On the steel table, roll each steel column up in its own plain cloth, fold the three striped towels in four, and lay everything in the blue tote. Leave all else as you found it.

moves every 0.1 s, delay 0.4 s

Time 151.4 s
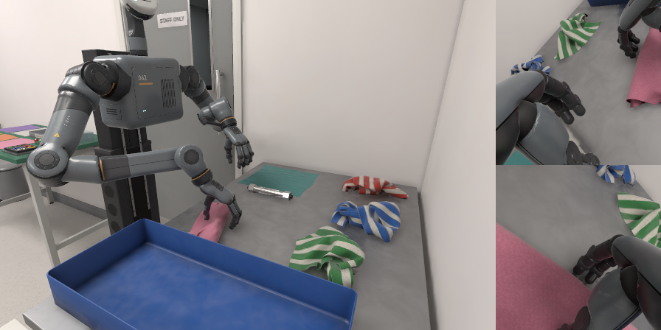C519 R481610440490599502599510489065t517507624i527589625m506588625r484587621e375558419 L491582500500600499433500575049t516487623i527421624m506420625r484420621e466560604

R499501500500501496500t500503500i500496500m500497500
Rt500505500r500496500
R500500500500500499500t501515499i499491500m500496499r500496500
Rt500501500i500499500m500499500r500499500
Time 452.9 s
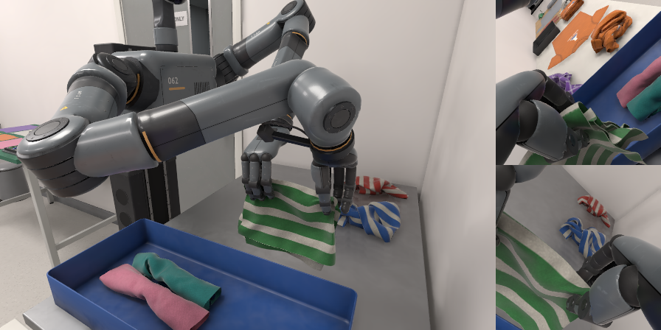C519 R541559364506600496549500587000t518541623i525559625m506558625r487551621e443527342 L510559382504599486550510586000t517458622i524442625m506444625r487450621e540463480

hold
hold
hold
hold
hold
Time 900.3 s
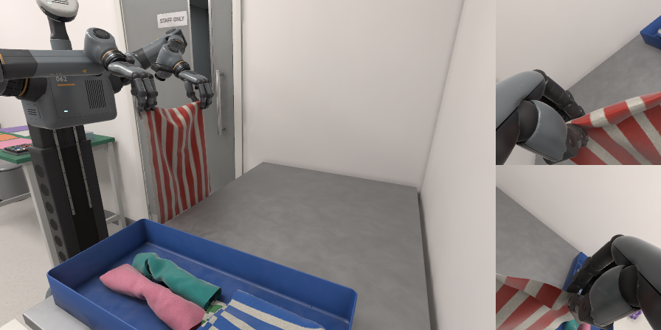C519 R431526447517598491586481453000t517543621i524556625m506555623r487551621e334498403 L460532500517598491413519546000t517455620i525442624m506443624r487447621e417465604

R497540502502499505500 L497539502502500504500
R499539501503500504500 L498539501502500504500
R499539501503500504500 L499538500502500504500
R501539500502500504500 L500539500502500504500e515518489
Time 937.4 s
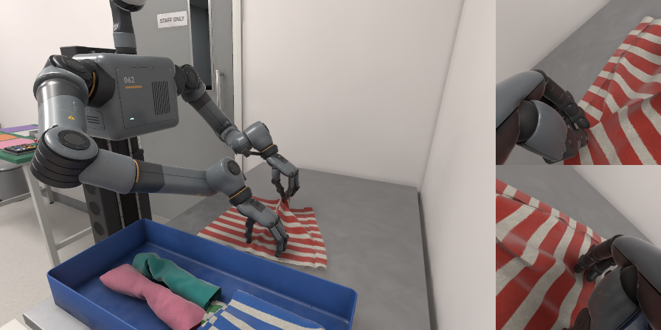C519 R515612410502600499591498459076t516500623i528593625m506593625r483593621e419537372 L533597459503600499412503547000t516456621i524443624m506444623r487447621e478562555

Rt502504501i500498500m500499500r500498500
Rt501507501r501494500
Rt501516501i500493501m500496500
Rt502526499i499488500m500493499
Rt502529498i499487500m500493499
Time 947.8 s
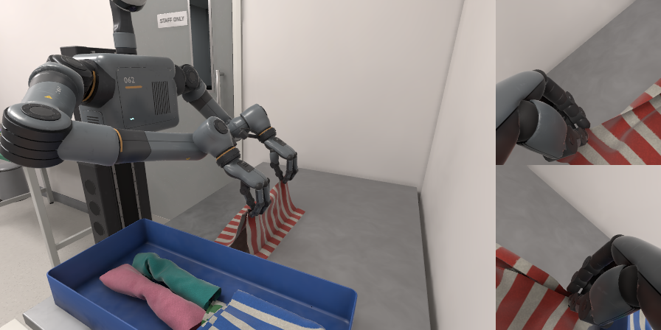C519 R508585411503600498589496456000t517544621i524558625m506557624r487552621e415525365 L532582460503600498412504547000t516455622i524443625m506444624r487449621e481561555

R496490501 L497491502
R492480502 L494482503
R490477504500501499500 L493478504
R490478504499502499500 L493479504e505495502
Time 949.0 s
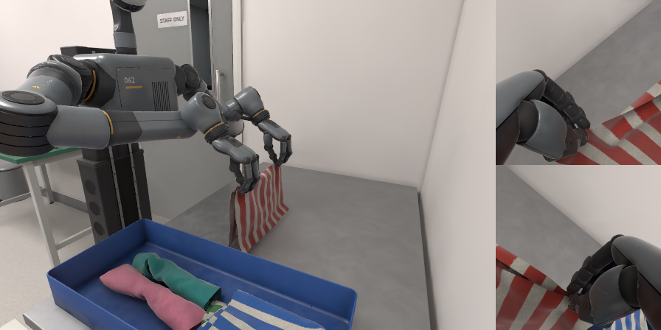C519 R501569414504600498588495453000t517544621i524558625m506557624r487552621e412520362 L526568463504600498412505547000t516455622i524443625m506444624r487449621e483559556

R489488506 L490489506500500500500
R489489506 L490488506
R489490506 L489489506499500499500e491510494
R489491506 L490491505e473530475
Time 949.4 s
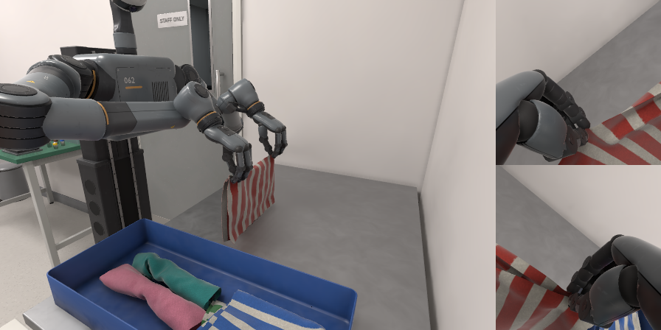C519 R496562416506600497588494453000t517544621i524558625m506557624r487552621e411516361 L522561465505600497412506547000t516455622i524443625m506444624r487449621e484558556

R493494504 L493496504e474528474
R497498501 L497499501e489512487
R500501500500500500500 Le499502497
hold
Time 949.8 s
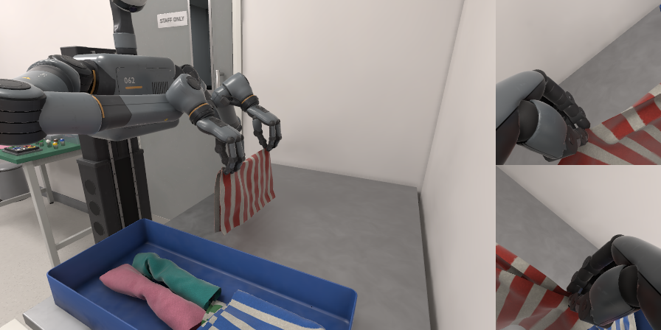C519 R491558419506600497588494453000t517544621i524558625m506557624r487552621e409514361 L517556468506600496412508547000t516455622i524443625m506444624r487449621e478564552

R500500500
hold
hold
hold
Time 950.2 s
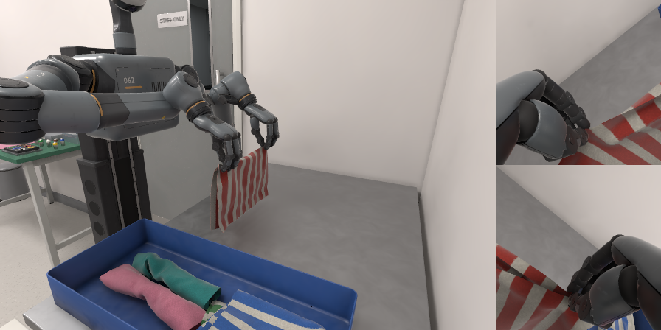C519 R491557419506600497588493453000t517544621i524558625m506557624r487552621e409514361 L517556468506600496412507547000t516455622i524443625m506444624r487449621e475567549

hold
hold
hold
hold
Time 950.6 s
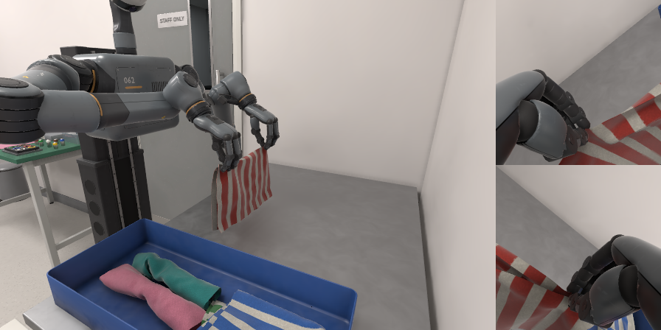C519 R491557419506600497588493453000t517544621i524558625m506557624r487552621e409514361 L517556468506600496412507547000t516455622i524443625m506444624r487449621e475567549

hold
hold
hold
hold
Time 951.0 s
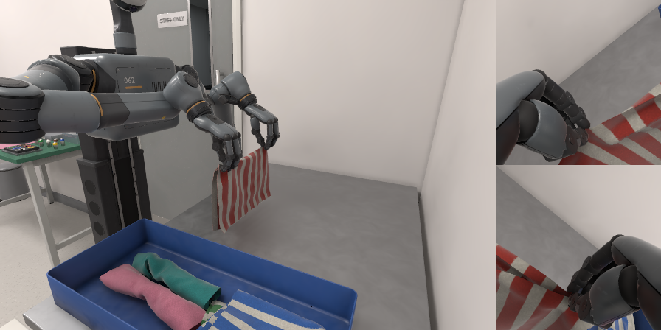C519 R491557419506600497588493453000t517544621i524558625m506557624r487552621e409514361 L517556468506600496412507547000t516455622i524443625m506444624r487449621e475567549

hold
hold
R500500500
hold
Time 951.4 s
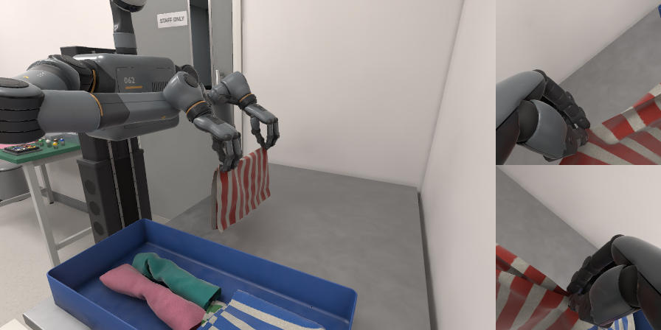C519 R491557419506600497588493453000t517544621i524558625m506557624r487552621e409514361 L517556468506600496412507547000t516455622i524443625m506444624r487449621e475567549

hold
hold
hold
hold
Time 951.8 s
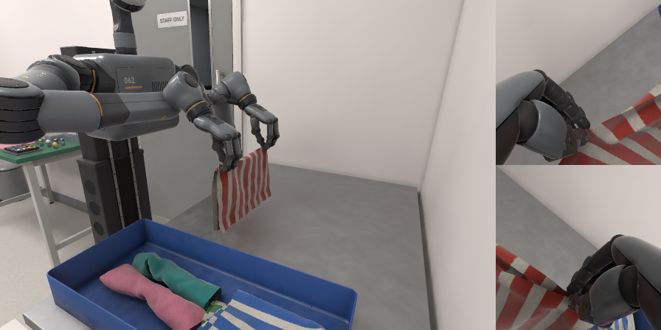C519 R491557419506600497588493453000t517544621i524558625m506557624r487552621e409514361 L517556468506600496412507547000t516455622i524443625m506444624r487449621e475567549

hold
hold
hold
hold
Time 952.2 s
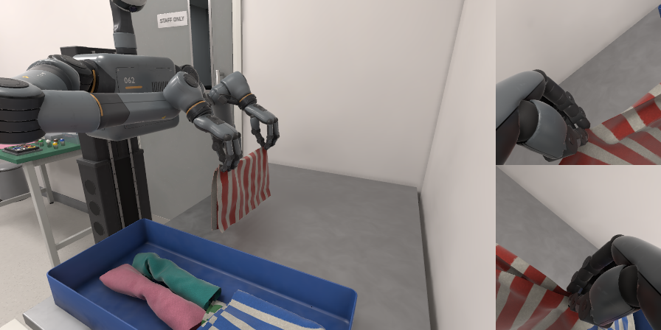C519 R491557419506600497588493453000t517544621i524558625m506557624r487552621e409514361 L517556468506600496412507547000t516455622i524443625m506444624r487449621e475567549

R501504499 L501504500500500501500
R502508498500500501500 L503508499501500501500
R503510497 L504510498501500501500
R505511496501500501500 L505511497501500501500
R506512496501500501500 L506512496
R507513495501500501500 L507513496501500502500
R509515495501500502500 L509515496
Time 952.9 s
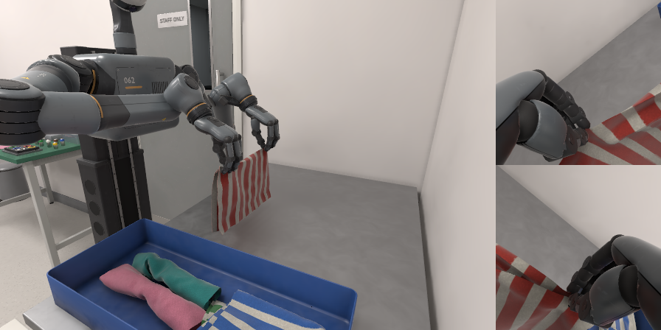C519 R491559419505600497588494453000t517544621i524558625m506557624r487552621e409515361 L517558468505600497412506547000t516455622i524443625m506444624r487449621e475567549

R511517494501500502500 L511517495501500502500
R513517493501500502500 L513518493501500502500
R514517492501500502500e505503502 L514517492501500502500
R514516492501500502500e506502502 L515516492501500502500
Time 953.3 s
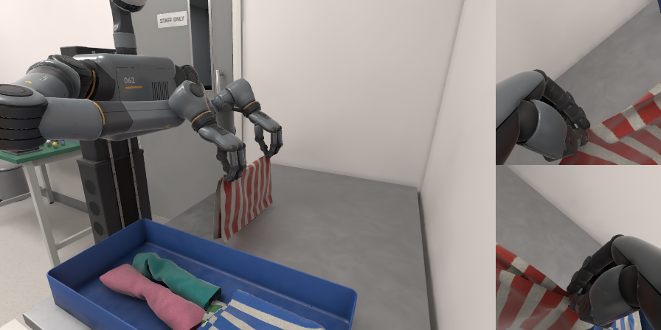C519 R494564417503600498588496453000t517544621i524558625m506557624r487552621e409517361 L520563466503600498412504547000t516455622i524443625m506444624r487449621e475567549

R514515492502500502500 L515515492501500502500
R514514492502500502500 L515514492501500502500
R515513492501500502500 L515513492501500502500
R516514491501500503500 L515513492501500502500
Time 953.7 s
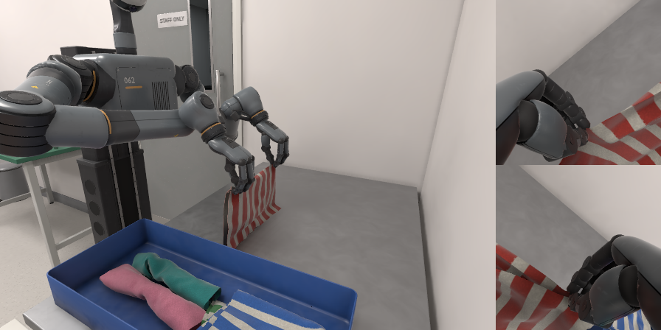C519 R500573414499600500588500453000t517544621i524558625m506557624r487552621e412520363 L526572463499600500412499547000t516455622i524443625m506444624r487449621e476567547

R517514491502500503500 L516514491501500503500
R518515490 L518515490501500503500
R519516490501500502500 L519516490502500502500
R519517489501500503500 L519517489501500502500
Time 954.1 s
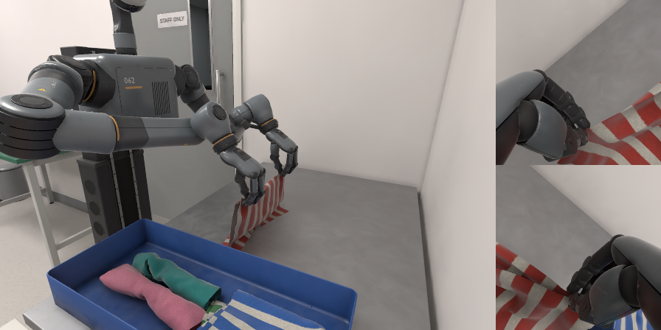C519 R505578411496600502588504453000t517544621i524558625m506557624r487552621e415521364 L531577460496600502412496547000t516455622i524443625m506444624r487449621e478567545

R520517488502500502500e513502507 L520517489501500502500
R521517489502500502500 L521517489501500502500
R522516489501500502500 L521516488501500502500
R521516489 L521516488
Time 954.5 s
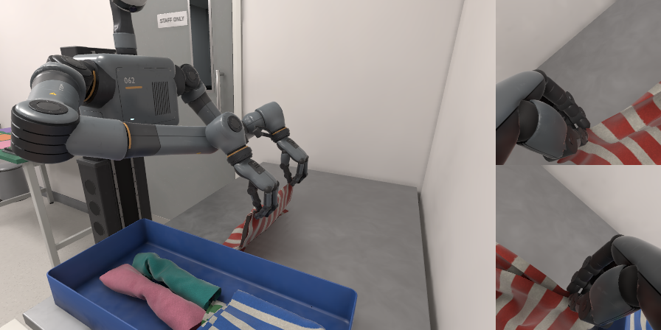C519 R514586406491600504588510453000t517545621i524557624m506556624r487552621e421525367 L540585455492600505412490547000t516455622i524443625m506444624r487449621e482565538

R521515488 L521516488
R521514488 L521515488
R521514489 L520514489
R520513490 L519513489
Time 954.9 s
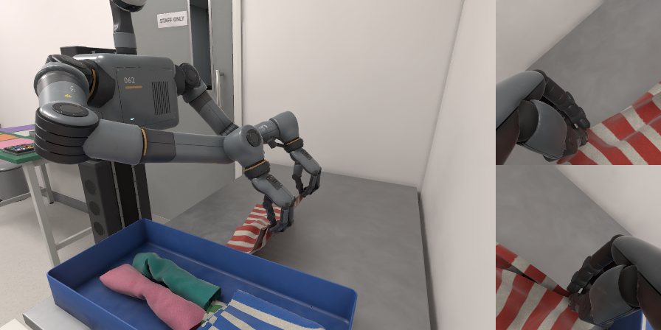C519 R522593402488599506587514453000t517545621i524557624m506556624r487552621e426526370 L548591451488599506413486547000t516455622i524443625m506444624r487449621e486563533

R518512490 L518512490
R516510491499500498500 L516510491499500498500
R515509492499500497500 L514509492
R513507493499501497500 L513508493498500497500
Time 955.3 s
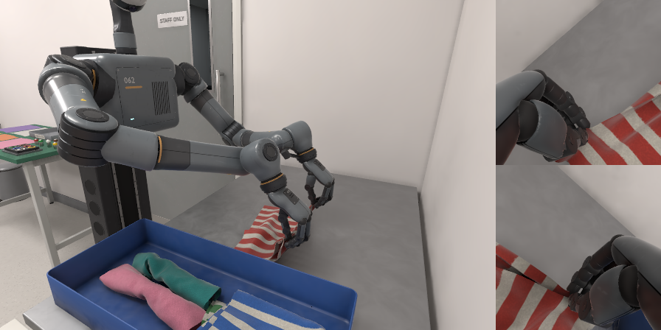C519 R532600396487599506587514453000t517545621i524557624m506556624r487552621e433529377 L558599446488599507413486547000t516455622i524443625m506444624r487449621e490560525

R512507493498501497500 L512507493498500496500
R511507494498500497500e507501507 L511507494498500497500
R510506495498500497500 L510506495498500497500
R508505496498500496500 L508505495498500496500
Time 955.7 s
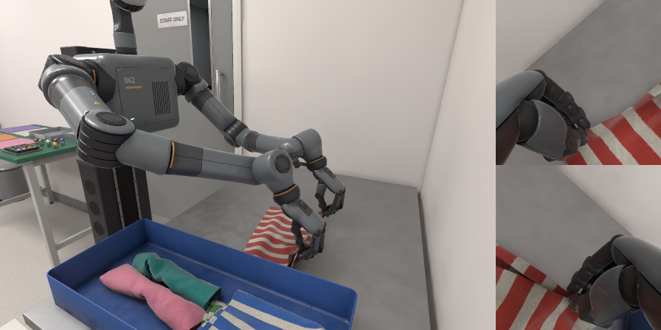C519 R539605393490599506588512453000t517545621i524557624m506556624r487552621e437531382 L565603442489599506413488547000t516455622i524443625m506444624r487449621e492558520

R507505496498500496500 L507504496498500496500
R506504497498500496500 L506503496498499496500
R505503497498500496500 L505503497498499496500
R503502498499500497500 L502502498498500497500
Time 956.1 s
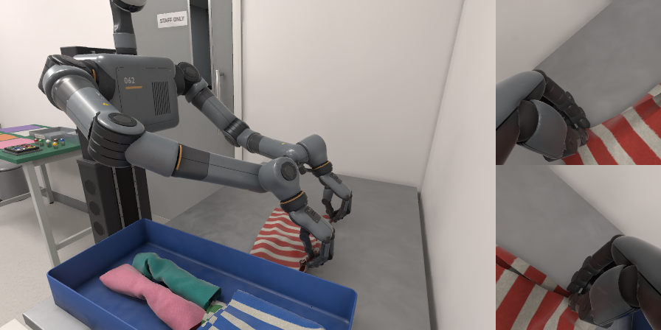C519 R544607390493600503588508453000t517545621i524557624m506556624r487552621e439532384 L570606439493600503412492548000t516455622i524443625m506444624r487449621e493557517

hold
hold
L500500501
hold
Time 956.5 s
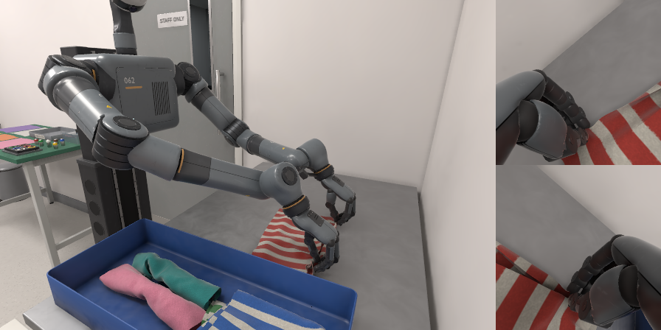C519 R547609389499600500588501453000t517545621i524557624m506556624r487552621e440534386 L573607437499600501412499547000t516455622i524443625m506444624r487449621e492557516

hold
hold
R500500500499500499500t502515493i499487495m500495498 L501500500t503483492i499514494m500506497r500499500
R501500499t501505498i499493498m500498499r500503500 L502500499500500499500t502493497i499508497m500502499r500497500
R502500499t500491502i500502500m500504501r499508500 Lt501508501i500498499m500496500r499491500
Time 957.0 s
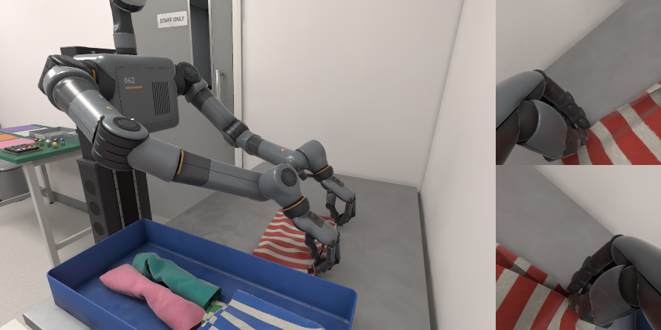C519 R547609388500600500588500453000t517545621i524557624m506556624r487552621e440534386 L573608437500600500412500547000t516455622i524443625m506444624r487449621e492558517

R502500499500500499500t500490502m500503500 L501500499499500499500t501510502i500498500m500497501r499493500
R502500500499500498500t500483502i501508500m500509501r499508499 L502500499499500499500t501516502i501492500m500491501r499491500
Rt500492501i500503500m500502500r500503500 L502500500499500499500t500509502i500496501m500497501r500497500
R501500500499500499500t500492500i501507500m500506500r499507500 L501499499499500498500t500509500i501493500m500493500r499493500
R501500499t500498500i500502500m500502500r500504500 L501500499t500502500i500498500m500499500r500497500
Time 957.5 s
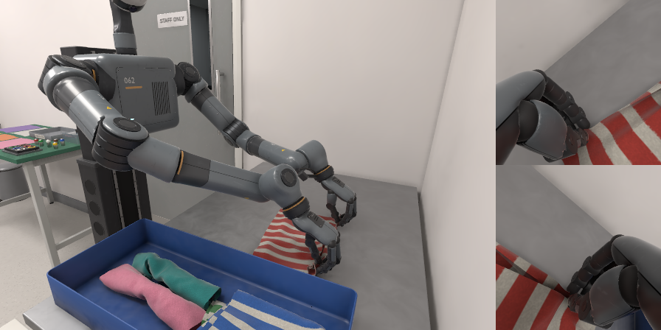C519 R548609388501600499588499453000t517541622i524558624m506558624r487557621e440534386 L574608437501600499412501547000t517458622i524443624m506443624r487444621e492557516

R501500499500500499500t500494500i501507500m500507500r499508500 L501500499t500506500i501493500m500493500r499492500
R502500499500500498500t500498500i500503500m500503500r500503500 L502500499499500499500t500501500i500498500m500498500r500498500
R502500499499500498500t500493500i501507500m500507500r499506500 Lt500506500i501494500m500493500r499493500
R501500499t500497500i500502500m500502500r500502500 L501500500500500499500t500502500i500499500m500499500r500499500
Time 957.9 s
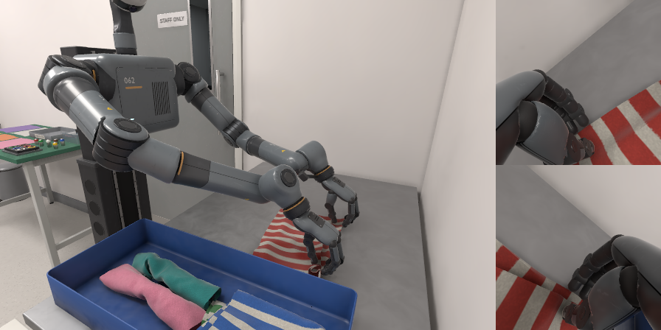C519 R548609388503600498588497453019t517529623i525564624m506564624r486564621e440535387 L574608437503600498412504547019t517471624i525436625m506436625r486436621e492558516

R501500499499500499500t500493500i501506500m500506500r499506500 L501500499500500498500t500507500i501494500m500494500r499494500
R502500499 L502500499499500498500t500506500i500495500m500495500r500495500
R505499497499500498500 L505499497499500498500
R509498495499500497500 L509498496498500497500
